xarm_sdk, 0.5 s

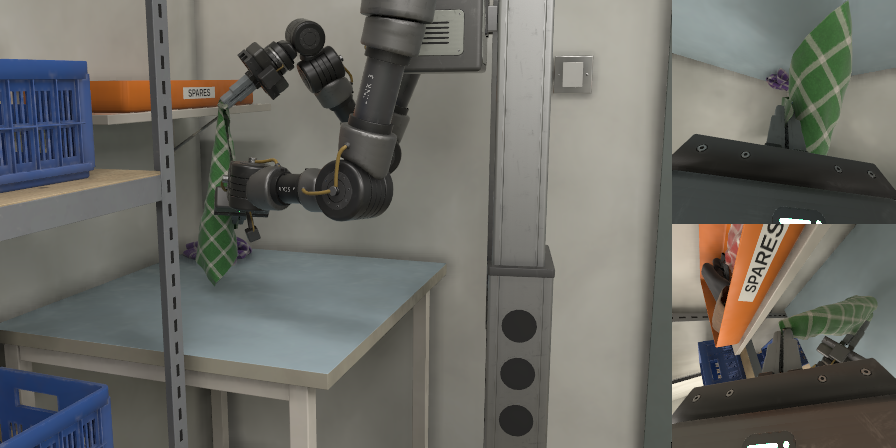R 482 -71 1198, 73 30 -62, -33 -63 -70, 2. L 474 -85 946, 38 -78 -50, 92 39 9, 2. Base. Camera -79 1489 1236, 21 -96 -18, -98 -21 -1
right.set_servo_cartesian([481.7, -71.3, 1197.8, -131.4, -21.1, -50.0])
right.set_gripper_position(17)
left.set_servo_cartesian([473.9, -84.9, 946.0, 169.3, 59.6, 103.5])
left.set_gripper_position(14)
base.move(0.0, 0.0, 0.0)

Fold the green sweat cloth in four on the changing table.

right.set_servo_cartesian([480.1, -72.7, 1192.2, -129.1, -12.4, -57.8])
right.set_gripper_position(14)
left.set_servo_cartesian([455.8, -62.4, 952.3, 161.3, 54.9, 100.9])
left.set_gripper_position(22)
